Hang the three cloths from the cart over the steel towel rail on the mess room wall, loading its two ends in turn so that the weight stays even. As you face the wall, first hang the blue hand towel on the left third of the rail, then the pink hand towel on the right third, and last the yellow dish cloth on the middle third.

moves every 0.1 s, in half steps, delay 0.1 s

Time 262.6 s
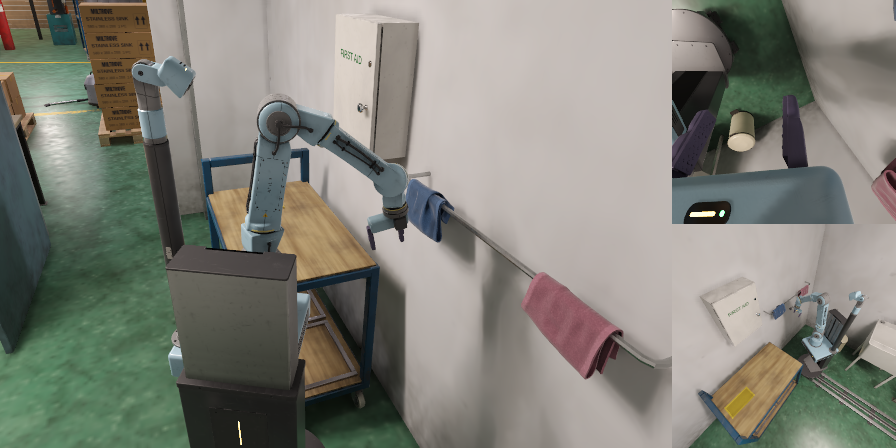C528 R548663531522597514595475520072e467574515

B500500560
B500500551
B500500541
B500500529
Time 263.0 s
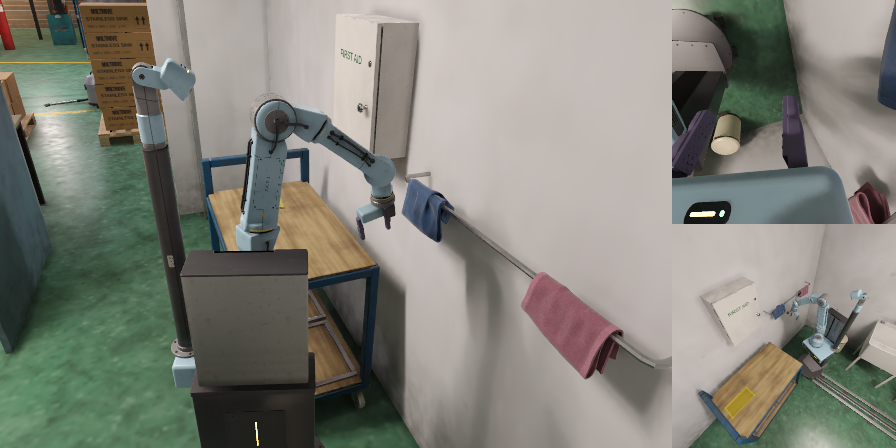C528 R540663548520597517590475536072e463574518

B500500516
hold
hold
B500500500
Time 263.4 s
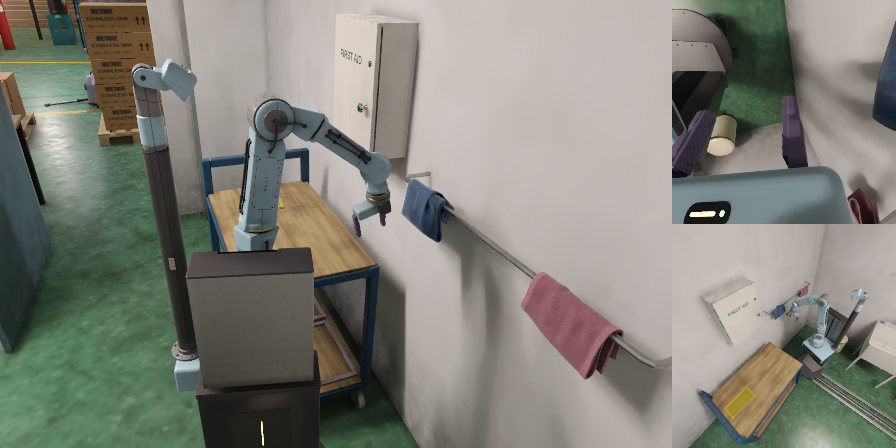C528 R538663551519597518588475540072e462574518

R500506500
R500516500e500516500
R500528500e499532498
R500538500e499540498
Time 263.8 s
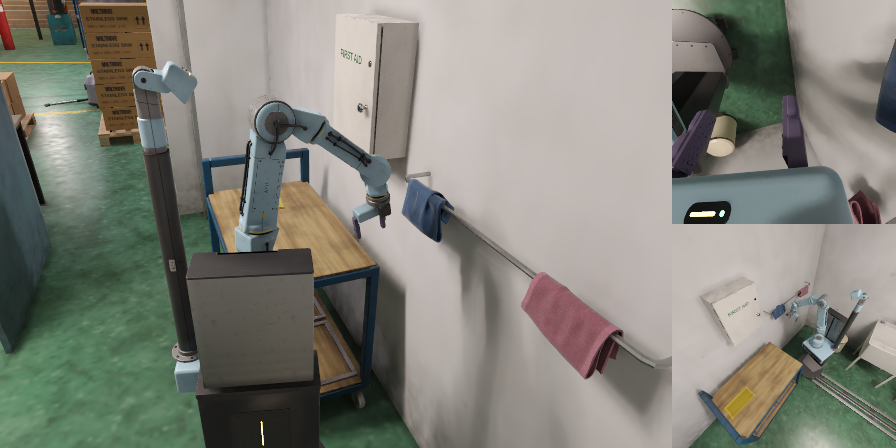C528 R538666551519597518588475540072e462575518

R500550500e504542502
R500554500e505542504
R500546500e502542503
R500538500e498540501
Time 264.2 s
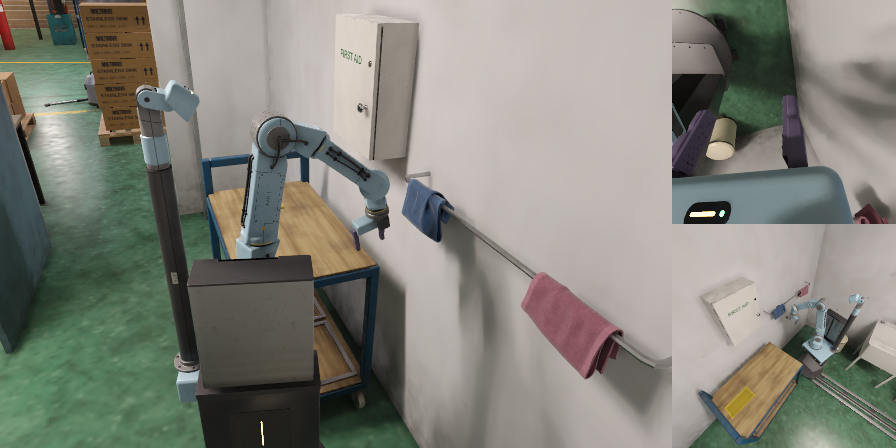C528 R538677551519597518588476540072e463584519

R500536500e497540499
R500538500e499540498
R500538500e499540498
R500538500e499540498
